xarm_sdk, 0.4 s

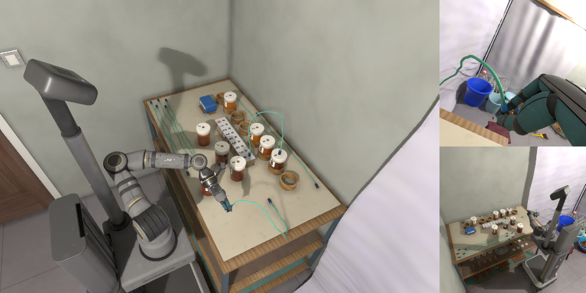R 355 -23 217, 30 -36 -88, -16 -93 33, 3, tips 15 27 105, 15 48 107, 5 38 53. Base. Camera 67 -523 1187, 30 61 -73, 90 -44 0
arm.set_servo_cartesian([355.3, -22.7, 216.6, 159.5, -19.7, -2.7])
arm.set_gripper_position(36)
arm.move_thumb(15.1, 27.3, 104.8)
arm.move_index(14.7, 48.3, 106.7)
arm.move_middle(5.3, 38.2, 52.7)
base.move(0.0, 0.0, 0.0)

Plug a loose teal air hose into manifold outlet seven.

arm.set_servo_cartesian([355.3, -22.6, 216.7, 159.5, -19.7, -2.6])
arm.set_gripper_position(0)
arm.move_thumb(14.0, 39.7, 100.6)
arm.move_index(16.1, 33.5, 101.5)
arm.move_middle(5.3, 38.3, 52.6)
base.move(0.0, -0.1, 0.0)
